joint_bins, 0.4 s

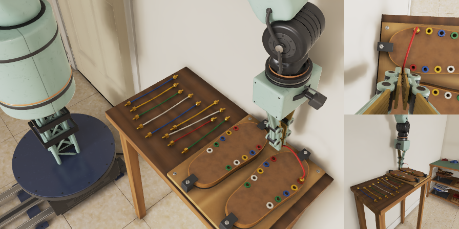R joints 70 49 95 11 29 14, 355 -821 87, 13 -10 -99, -99 6 -14, 2. Torso joints 156. Base. Camera -177 -1022 760, 42 50 -75, 76 -65 0

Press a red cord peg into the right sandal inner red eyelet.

124 116 166 125 57 101 0 128 128 128 128
